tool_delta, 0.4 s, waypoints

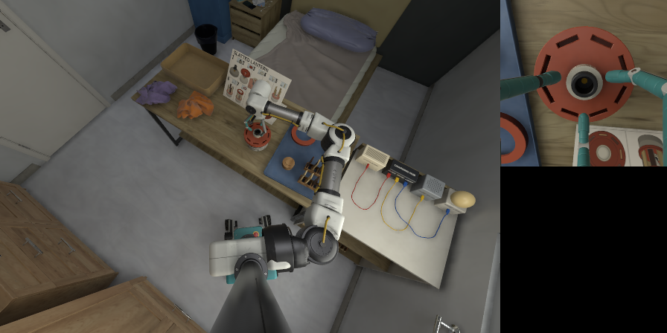R 42 912 577, 0 100 0, -48 0 88, 66, tips 0 -39 199, 34 19 199, -34 20 199. Base. Camera 1834, 0 93 36, 100 0 0

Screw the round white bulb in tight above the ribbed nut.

R497498500500500500501t500500500i500500500m500500500 B503511500
